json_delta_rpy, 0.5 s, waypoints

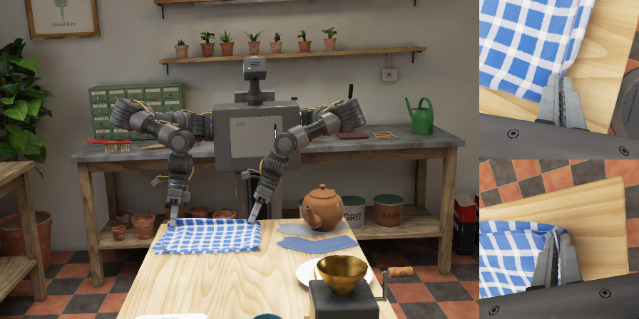R 518 -302 885, 30 -15 -94, -95 -2 -31, 5. L 519 -30 888, 24 -44 -87, -97 -6 -24, 4. Camera 2132 -11 1501, -97 -3 -24, -2 100 -5

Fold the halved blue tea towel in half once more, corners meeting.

{"right": {"position": {"x": 5.3, "y": -0.6, "z": 25.6}, "rotation": {"roll": -0.2, "pitch": -1.6, "yaw": 0.3}, "grip": 0.00}, "left": {"position": {"x": 5.2, "y": -0.3, "z": 25.2}, "rotation": {"roll": 0.5, "pitch": -1.7, "yaw": 0.3}, "grip": 0.00}}
